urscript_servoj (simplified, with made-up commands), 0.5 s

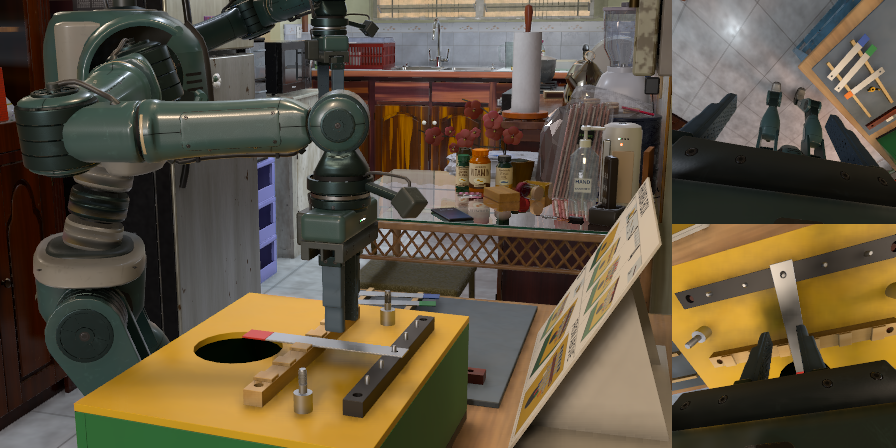R joints 108 112 -104 96 -96 92 18, 241 -624 187, 0 0 -100, -55 -83 0, 31. L joints 110 39 -88 110 -70 98 -108, 395 133 349, 0 0 -100, 0 -100 0, 110. Torso joints 443. Base. Camera 36 -1523 498, 21 95 -22, 98 -22 -1
right: servoj([1.8770, 1.9577, -1.8191, 1.6706, -1.6804, 1.6142, 0.3081])
right: rq_move(183)
left: servoj([1.9259, 0.6829, -1.5374, 1.9148, -1.2222, 1.7158, -1.8780])
left: rq_move(0)
set_torso([0.443])
set_base([0.000, 0.000, 0.0000])

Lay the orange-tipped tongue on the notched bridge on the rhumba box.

right: servoj([1.8997, 1.8317, -1.8870, 2.0198, -1.6445, 1.6123, 0.7740])
right: rq_move(171)
left: servoj([1.9245, 0.6836, -1.5381, 1.9155, -1.2236, 1.7145, -1.8785])
set_base([0.000, 0.000, 0.0003])
